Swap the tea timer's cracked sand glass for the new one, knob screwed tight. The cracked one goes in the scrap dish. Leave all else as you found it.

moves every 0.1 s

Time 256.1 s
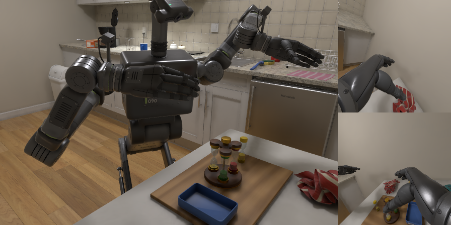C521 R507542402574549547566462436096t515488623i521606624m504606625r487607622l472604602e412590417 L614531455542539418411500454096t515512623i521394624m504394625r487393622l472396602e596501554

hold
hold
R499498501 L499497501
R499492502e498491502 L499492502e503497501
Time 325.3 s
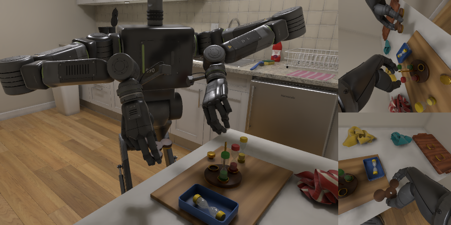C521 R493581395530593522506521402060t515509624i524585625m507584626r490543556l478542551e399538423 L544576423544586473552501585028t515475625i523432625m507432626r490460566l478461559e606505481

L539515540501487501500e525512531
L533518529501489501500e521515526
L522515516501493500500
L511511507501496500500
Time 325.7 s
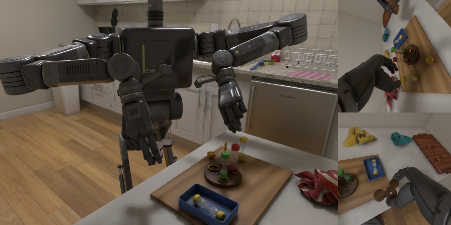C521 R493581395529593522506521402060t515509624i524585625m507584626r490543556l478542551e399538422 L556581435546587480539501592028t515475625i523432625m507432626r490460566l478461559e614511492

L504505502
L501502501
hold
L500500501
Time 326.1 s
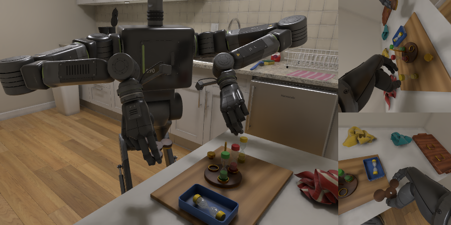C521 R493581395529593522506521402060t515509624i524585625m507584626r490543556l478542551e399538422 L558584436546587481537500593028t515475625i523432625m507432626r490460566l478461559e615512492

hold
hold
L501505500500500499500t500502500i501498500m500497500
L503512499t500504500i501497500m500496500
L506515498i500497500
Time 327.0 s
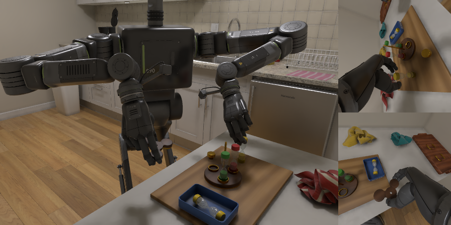C521 R493581395529593522506521402060t515509624i524585625m507584626r490543556l478542551e399538422 L561591434547586482537499593035t514479625i523428625m507429626r490460566l478461559e616517492

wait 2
L500499501
Lt501495500i500502500m500504500
Lt501493500i500505500m500506500
Lm500506500
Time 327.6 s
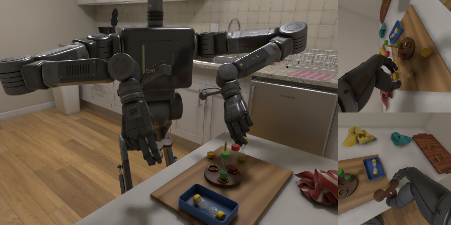C521 R493581395529593522506521402060t515509624i524585625m507584626r490543556l478542551e399538422 L562592434547586481537500593029t515475625i523430625m507432626r490460566l478461559e616518493

Lt500495500i500505500m500506500
Lt500495500i500505500m500506500
Li500505500m500503500
Lt500500499i500505500m500500499
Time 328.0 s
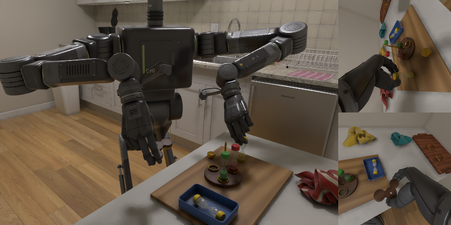C521 R493581395529593522506521402060t515509624i524585625m507584626r490543556l478542551e399538422 L562592434547586481537500593020t515471625i523436625m507437626r490460566l478461559e616518493

Lt500497499i500501500m500503499
Lt500491498i500502499m499506498r500500499
Lt501485496i499504498m499508497r500500497l500500497
L499498501t501485496i499505498l501500497
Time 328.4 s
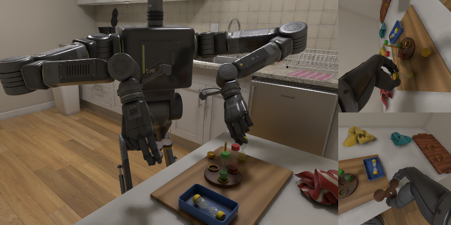C521 R493581395529593522506521402060t515509624i524585625m507584626r490543556l478542551e399538422 L562592434547586481537500593018t515470625i524437625m506438626r490460564l478461558e616518493

L499494501r500500497
L498489501r500500497l501499498
L491483499l500499498e494487494
L480480497r500500497l500500498e486483481
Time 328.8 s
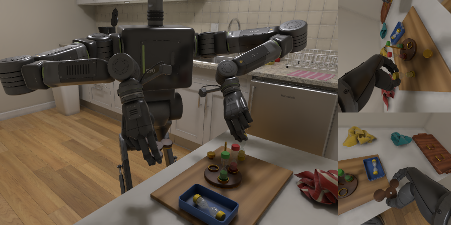C521 R493581395529593522506521402060t515509624i524585625m507584626r490543556l478542551e399538422 L561590434547586482537500593017t516470624i524437625m506438626r490460561l479460555e615515492

L463480491l500500498e474484463
L451484484500499500500r500499497l500499498e461487450
L449491476e454492449
L455495470
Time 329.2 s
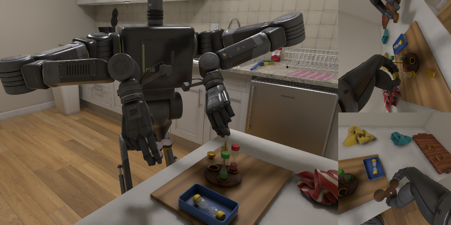C521 R493582395529593522506521402060t515509624i524585625m507584626r490543556l478542551e399538423 L543582427547586482537500593017t516470624i524437625m506438626r490459558l478459552e601509474

L471500473t500487496r499499499l500499498
L486503479
L497505489t500486496i499506498m500508497r500499499
L501504497r500499499
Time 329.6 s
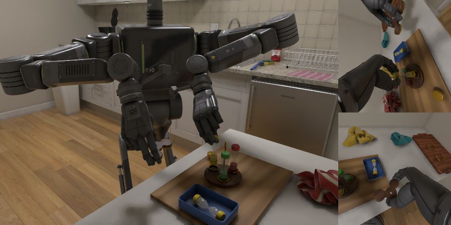C521 R492581395529593522506521402060t515509624i524585625m507584626r490543556l478542551e399537423 L535584417547586482536499593017t516470624i524437625m506438626r490458557l478458551e593511465

L501503501
hold
L500501501
hold
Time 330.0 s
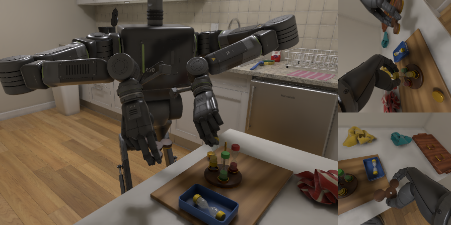C521 R493581395529593522506521402060t515509624i524585625m507584626r490543556l478542551e399537423 L535585417547586482537500593017t516470624i523437625m506438626r490457556l478458551e593512465

Rt502518498m499489497
hold
hold
L502499501502500501500
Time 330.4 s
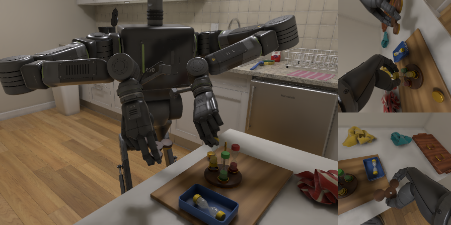C521 R493581395529593522506521402060t516508624i523585625m506583625r490543556l478542551e399537423 L535585417547586482537500593017t516470624i523437625m506438626r490457556l478458551e593512465

L503501500503500501500
L502505500
L501509501t500485496i499507498
L500509501
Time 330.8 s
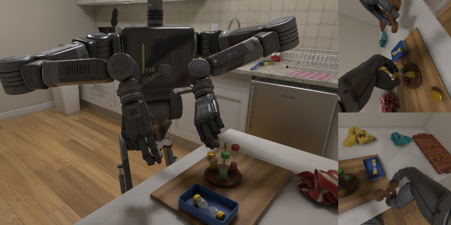C521 R493581395529593522506521402060t516508624i523585625m506583625r490543556l478542551e399537423 L536587417546587484537497593017t515470624i524437625m506438626r490457556l478458551e594513466

Rt499519498m501490498 L500506501
L500503501
hold
hold
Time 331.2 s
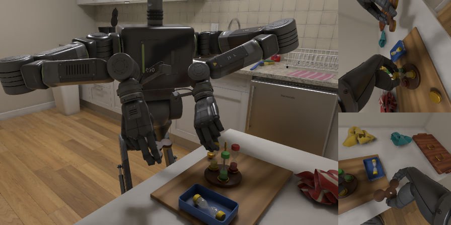C521 R493581395529593522506521402060t515509624i524585625m507583625r490543556l478542551e399537423 L535589417546587484537498593017t515470624i524438625m506438626r490457556l478458551e593515465

Lt500492498i499503499m500504499
Lt501500500i500500501m500501500
Lt500501500i500499500m500499500
Lt500501500i500498500m500498500
Lt500501500i500498500m500498500
Lt500502500i500497500m500497500
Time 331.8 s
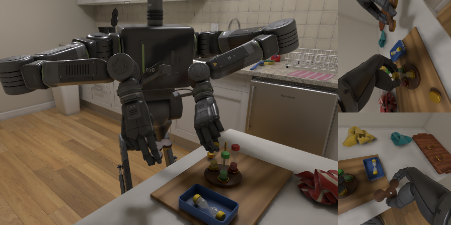C521 R493581395529593522506521402060t515509624i524585625m507583625r490543556l478542551e399538423 L536589417546587484537497593022t515472625i523435625m506435626r490457556l478458551e594515465

Lt500508500i500491500m500491500r500500503l500502503
Li500493500r500501504l500501503
Lm500495499r500502507l501502506
Ll501501503
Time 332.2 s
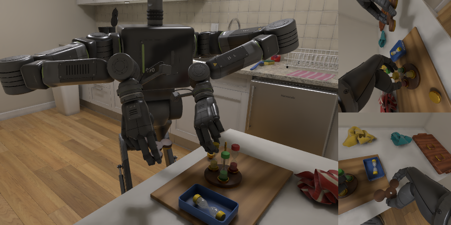C521 R493581395529593522506521402060t515509624i524585625m507583625r490543556l478542551e399537423 L536589417546587484537497593037t515479625i524428625m506427625r490459562l478460555e594515465

Lr500500503l500500502
Lr500500502l500500502
L498495502r500500502e497494499
L494487504
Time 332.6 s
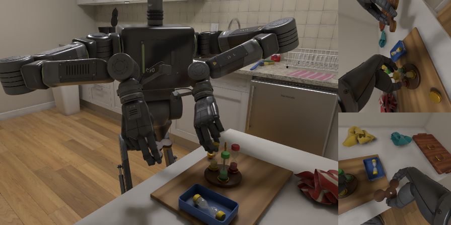C521 R493581395529593522506521402060t515509624i524585625m507583625r490543556l478542551e399538423 L535588417546587484537497593037t515480625i524428625m506427625r490459565l478460558e593514465

L491481509500496503500r500500502l500500502
L491478515500489507500
R505498502499501500500 L496485524500482512500
R513497504498502499500 L502496533500475517500e509510505
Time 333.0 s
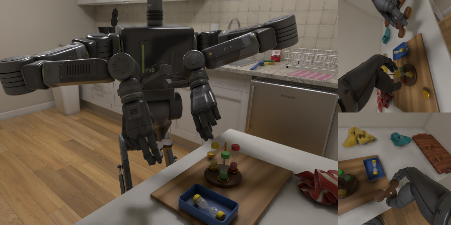C521 R494581395530593521505520402060t515509624i524585625m507583625r490543556l478542551e399538422 L532582425537593491519502598037t515480625i524428625m506427625r490459566l478460559e593511465

R529495507496504498500 L509511536500471520500e516520508
R546492511495507497500 L513523533499470520500e518529509
R559491514493509496500t502518499 L516533526499471519500e517536511
R564493516492510496500 L516538518500474517500e516538513
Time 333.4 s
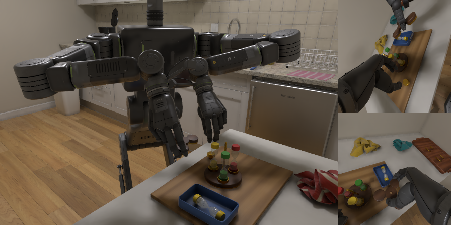C521 R513579400536593510496513401061t515508624i524585625m507583625r490543556l478542551e415539416 L535593437511599500477502597037t515480625i524428625m506427625r490459566l478460560e600523469

R565495518492510495500 L512534512500479513500e514533512
R563496518492510495500 L507524506500487508500e508522508
R552500516492510495500 L502514502500494504500
R536504512494508496500 L500506501
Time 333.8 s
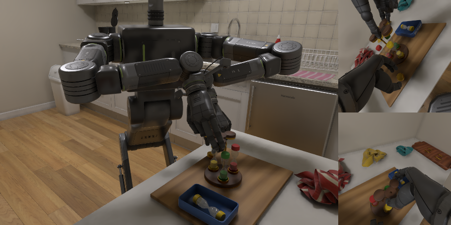C521 R538578406543590495482503402061t516508624i524585625m507583625r490543556l478542551e443541414 L538602439500600501461499592037t515480625i524428625m506427625r490459566l478460560e603533473

R520505508496505497500
R507504503
R500503501
R498502500t500519498
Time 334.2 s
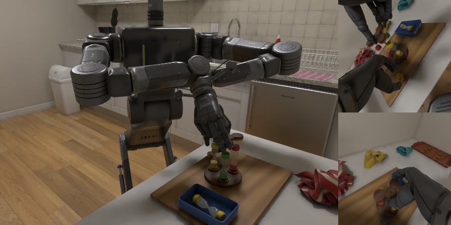C521 R541580408544589491479501402061t516508624i524585625m507583625r490543556l478542551e450542415 L538602440500600501461499592037t515480625i524428625m506427625r490459566l478460560e603533473

R499502501 L499499500
hold
hold
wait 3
R498499500 L498499500
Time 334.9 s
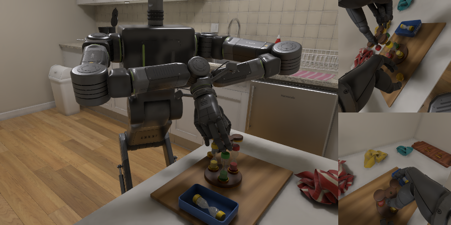C521 R541581408544589491479501402060t515509624i524585625m507583625r490543556l478542551e450543415 L538602439500600501461499592037t515480625i524428625m506427625r490459566l478460560e604533473

hold
hold
hold
R497499500502500500500 L499507501499500500500
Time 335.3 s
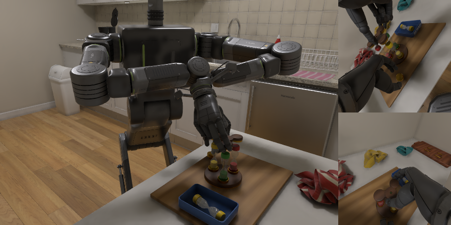C521 R541581407544589491480501402060t515509624i524585625m507583625r490543556l478542551e449543415 L538602439500600501461499592037t515480625i524428625m506427625r490459566l478460560e603533473

R497501500503501501500 L498514501
R497507500 L498515501
R499512501501500500500 L499511500499499500500
R499513501 L499506500
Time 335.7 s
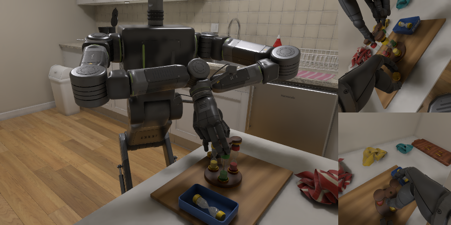C521 R540584407543590494479504402060t516509624i524585625m507583625r490543556l478542551e449544415 L537608439500600500460500592037t515480625i524428625m506427625r490459566l478460560e603537473

R498510500
R498504500 L499499501
hold
R499499501
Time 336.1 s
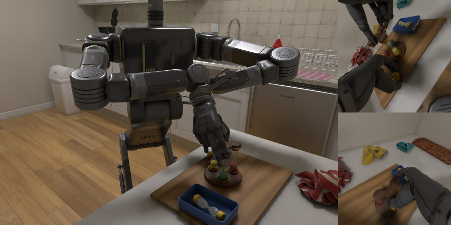C521 R540587407543590494479504402060t516509624i524585625m507583625r490543556l478542551e448546416 L537609439500600500460500592037t515480625i524428625m506427625r490459566l478460560e602538473

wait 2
Rt499509499i500496500m500495499 Lt500494500i500505500m500505500
Rt500501500i499500500m500499500 Li500510500m500511500
Rt500499500i500501500m500501500 Lt500494500i500505500
Rt500499500i500502500m500502500 Lt500495500i500505500m500505500
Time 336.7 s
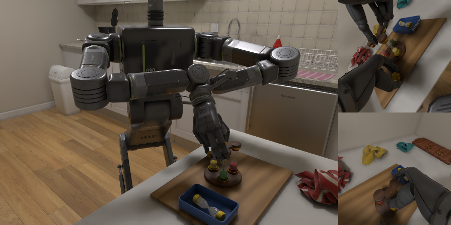C521 R540587407543590494479504402063t516507624i524585625m507584625r490543556l478542551e449546416 L537609439500600500460500592025t515475625i524435625m506434625r490459566l478460560e602538473

Rt500499500i500502500m500502500 Lt500498500i500501500m500500499
Rt500498500i500503500m500503500 Lt501488497i499506499m500505498r500500498l501500499
Rt500493500i500508500m500508500r500499504l500499501 Lt502478493i499509497m500510496r500500497l501500497
Ri500507500m500508500l500498505 Lt502478492i499510496m499511495r500500497
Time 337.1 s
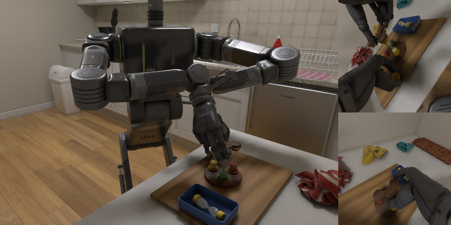C521 R540587407543590494479504402071t516504624i524590625m507589625r490542556l478541551e448546416 L537609439500600500460500592020t516471624i523437625m506436625r490459565l479460558e602538473

Rt499496500i500504500r500498507l500499504 Lt501485495i499507497m499509496r500500497l501500497
Rr500499504l500499502 Lt500487496m499508497r500500497
R499494501l500500502 Lt500485496m500508497r500500497l500500498
R499485501r500500502 Lt501483495i499507498m500509497r500500497l500500498
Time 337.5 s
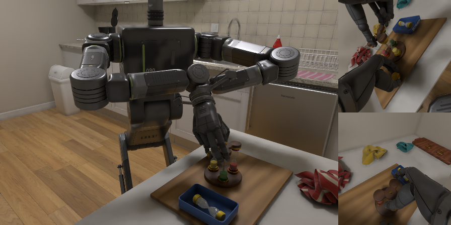C521 R540587407543590494479504402080t515499624i524594625m507594625r490541562l478540555e448545416 L537609439500600500460500592020t515472624i524438625m506436625r490460562l479460555e602538473

R496480500502498496500 L499496501l500500498
R491483499505494490500r500500502l501500502 L499491501r500499497l500499498
R479487498509489483500r500500502 L501484500500496499500l500499498e498489497
R464487497512486477500 L503477498500487499500r500499498
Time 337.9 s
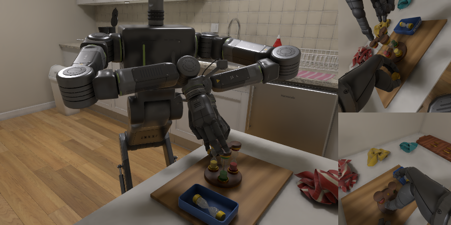C521 R537579407554584504488513402080t515499624i524594625m507594625r490540565l479540558e437545415 L538606439500600500458500591020t515471624i524438625m506436625r490459558l479459552e602536472

R452487497512485475500l500500501 L507469494500477500500
R448489499511485477500 L512465490500470500500r499499499l500499499e491485491
R456491500509488481500l500499501 L515463486500465500500t501481494i498509498m500510496e489472488
R470493500506493487500 L514464483500463500500t502478493i498510497m500511495r500499499e482460485
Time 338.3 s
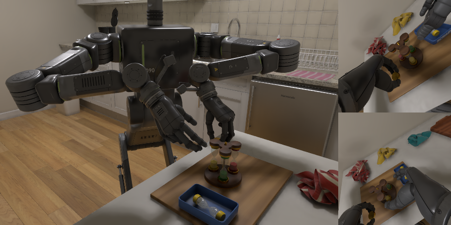C521 R519574407574561529514529405080t515499624i524594625m507594625r490540566l478539559e402549423 L542592435500600499426500567020t515471624i524438625m506436625r490458557l478458551e599529469

R484496500503496493500 L511468479500462499500t502477492m500512495r500499499e477453484
R493498500502498497500 L509470475500461499500t502478492e469450484
R498499500501499499500 L504474474500461500500t501479493i499509497m499511496e463451486
R500499501 L498477472500461500500e458455487
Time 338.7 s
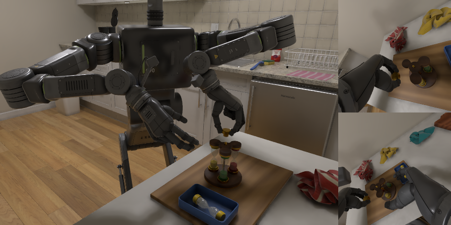C521 R514573406577554534519531407080t515499624i524594625m507594625r490540566l478539560e395548427 L546581427500600500403500525019t515471624i523438625m506436625r490457556l478458551e588509462

L494481471500462500500e453466486
L490487471500462500500t501481494i499508497m500510496e457488484
L490492476500468500500t501482495e467504485
L493499485500477500500t501483495i499507498
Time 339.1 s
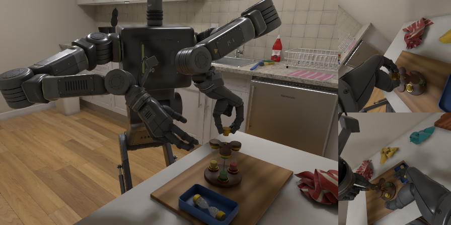C521 R514573406577554534520531407080t515499624i524594625m507594625r490540566l478539560e395548427 L543575413501600500406501466019t515471624i524438625m506436625r490457556l478458551e571502456

L497502492499486500500
L499503498
L500502501m500509496
L501502501t501484495
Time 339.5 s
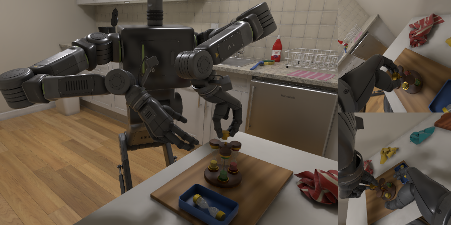C521 R514573406576555534520531407080t515499624i524594625m507594625r490540566l478539560e395548426 L542576411501600499411500454019t515471624i524438625m506436625r490457556l478458551e568504454

L501501501
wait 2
Lt501483495m500510496
hold
Lt501488497i499504498m500507497
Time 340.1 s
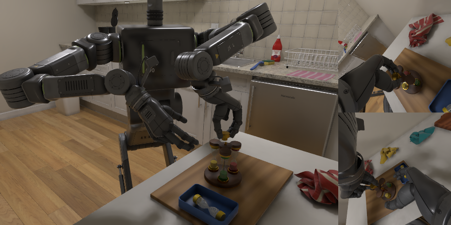C521 R514573406576554534520531407080t515499624i524594625m507594625r490540566l478539560e395548427 L542577411501600499411500455019t515471624i524438625m506436625r490457556l478458551e568505454

hold
L501500501
Lt501486496i499505499
R502499502 Lt501485496i499506499m500508497
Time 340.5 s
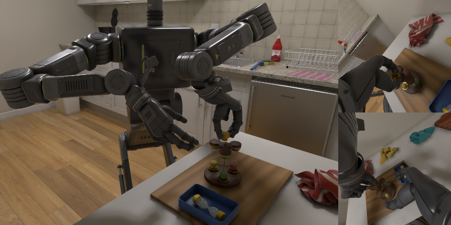C521 R514573406576554534520531407080t515499624i524594625m507594625r490540566l478539560e395548427 L542577411501600499411500455020t515472624i524438625m506436625r490457556l478458551e568505454

hold
hold
hold
L502499502
R501499501 L503501502t501487496
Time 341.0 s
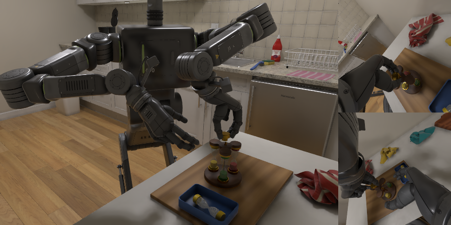C521 R515573407576554534520531407080t515499624i524594625m507594625r490540566l478539560e396548426 L542577411501600499411500455020t515472624i524438625m506436625r490457556l478458551e568505454

L503504501
L502507501
L501506501
L500505501500502500500
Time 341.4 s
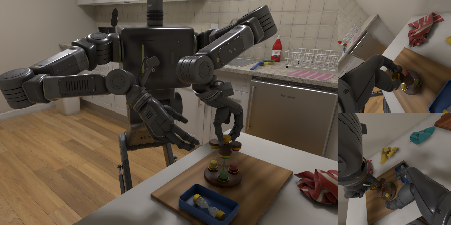C521 R515573407576554534520531407080t515499624i524594625m507594625r490540566l478539560e396548426 L543579411501600499411500455020t515472624i524438625m506436625r490457556l478458551e569506453

L500502501500512500500
L500500502500525500500t501485496i498507498m500509497
L500501501500541501500t501482495i498508497m500510496e513486509
L500501501500554501500t501479493i498509496m499511495
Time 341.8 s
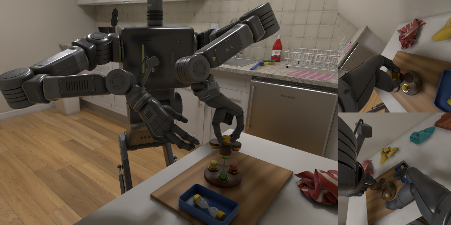C521 R515573407576554534520531407080t515499624i524594625m507594625r490540566l478539560e396548426 L543580411501600499401500486020t516472624i523438625m506436625r490457556l478458551e571503455

L499501501500560501500t501478493i499510497m499512495
L499501502500561500500t502477492i499510497e534487522
L499500502500561500500t502475492i498511497m500513495
L500501502500562501500e544495531
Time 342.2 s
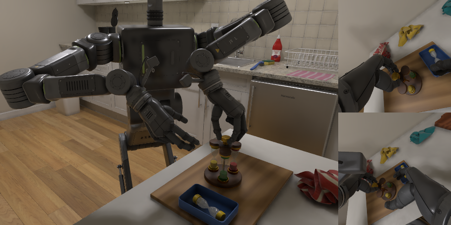C521 R515573407576554534520531407080t515499624i524594625m507594625r490540566l478539560e396548426 L542580411500600499418500558019t516471624i524439625m506436624r490457556l478458551e585498464

L500501503500562501500t501477492m500512495
L500501503500561501500t501478493i499509497m500511496e541505534
L500501503499553501500t501480494i499509497m500510496
L500501503499545501500t500481494i499508497e521503522
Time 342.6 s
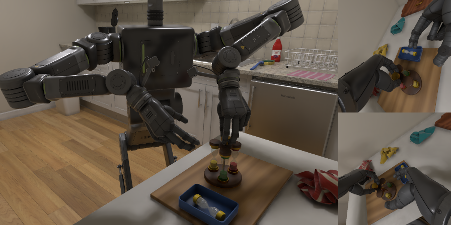C521 R515573407576555534520531407080t515499624i524594625m507594625r490540566l478539560e396548426 L542580411499600500499500600019t516471624i523438625m506436625r490457556l478458551e601499478

L500501503500541500500t500483494i499507497m500509496e509492515
L500501503500536500500t500483495
L500501502500530501500t500482494m500510496e506504505
L500500501500527501500t501478493i498510497m500512495e515523505
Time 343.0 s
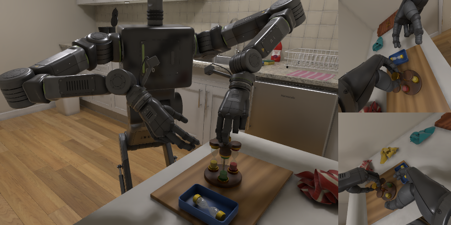C521 R515573407576555534520531407080t515499624i524594625m507594625r490540566l478539560e396548426 L542580412500600500544500590019t515471624i524438624m506436624r490457556l478458551e604497483

L500500502500527501500t502477492m500513495e519541503
L500500502500530501500t502476492i498510497e519552501
L500500502500534501500e511555496
L501500502500538501500e504554493
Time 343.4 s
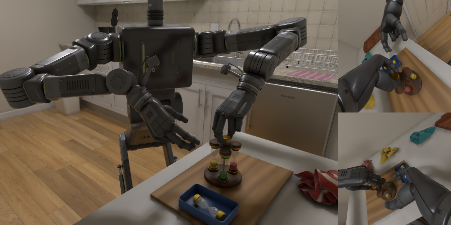C521 R515573407576555534520531407080t515499624i524594625m507594625r490540566l478539560e396548426 L542580412499600501576500565019t515471624i523438625m506436624r490457556l478458551e610516483

L501500502500543500500t501478493i499509497m500512496e493551484
L501501502500551500500t501479493m500511495
L501501501501557501500t501481493m500511495
L501501501501562501500t501481494i498508497
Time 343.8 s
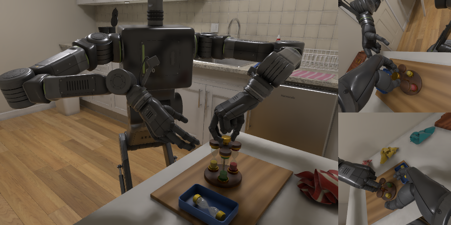C521 R515573407576555534520531407080t515499624i524594625m507594625r490540566l478539560e396548426 L543580412500600501600500494019t515471624i524438625m507436625r490457556l478458551e604531473

L501501501500562500500t501482494m499511496e454499460
L501500501500562500500t502480494
L501500501500562500500t502479493i499509497m499512496e450490467
L500501501500561499500t501478493m500512495e453483473
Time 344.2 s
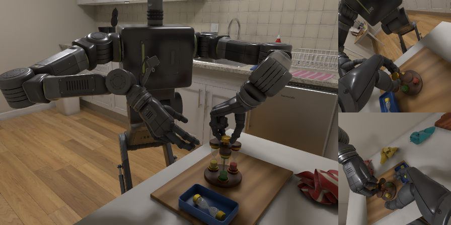C521 R515573407576555534520531407080t515499624i524594625m507594625r490540566l478539560e396548426 L543580412499600501559501419019t516472624i523439624m506437624r490457556l478458551e585530458

L500500500500557499500e459477481
L500500501500545499500i498509497e471482488
L500500501500531499500m500511496
L500500501500516499500
